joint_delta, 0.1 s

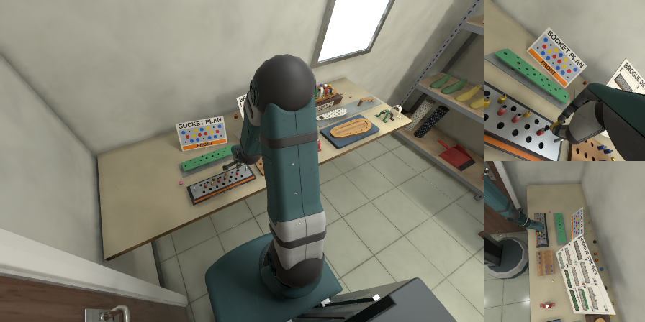R joints 7 27 134 -21 0, 513 -44 914, 3 -1 -100, 99 -12 3, 1, tips 15 35 124, 16 57 126, 7 45 62. Torso joints 676. Base. Head -23 52. Camera 9 144 1621, 57 -24 -79, -38 -92 0

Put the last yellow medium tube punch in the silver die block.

R461553490460507499t501507498i501493498m500500500 B500500500 E501500
